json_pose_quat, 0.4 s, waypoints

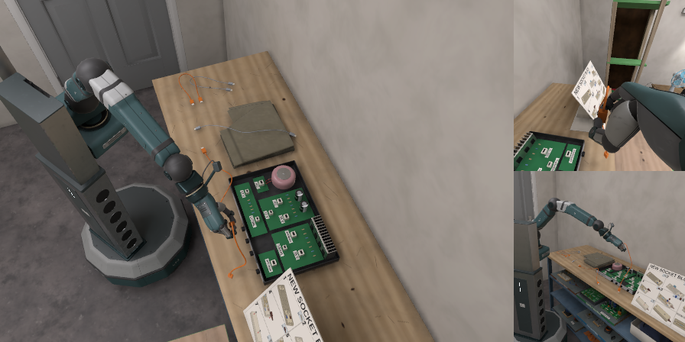R -9 -741 329, 41 -45 -79, -73 -69 1, 0, tips 18 36 106, 19 57 107, 6 45 63. Base. Camera -394 -1105 1410, 44 33 -83, 60 -80 0
{"arm": {"position": [-0.009, -0.741, 0.329], "rotation": [0.131, 0.870, -0.375, 0.293], "gripper": 0.000, "thumb": [0.018, 0.036, 0.106], "index": [0.019, 0.057, 0.107], "middle": [0.006, 0.045, 0.063]}, "base": [0.000, 0.000, 0.000]}

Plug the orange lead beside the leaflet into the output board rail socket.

{"arm": {"position": [0.063, -0.709, 0.202], "rotation": [0.098, 0.890, -0.337, 0.291], "thumb": [0.019, 0.044, 0.101], "index": [0.019, 0.050, 0.104], "middle": [0.006, 0.045, 0.062]}}
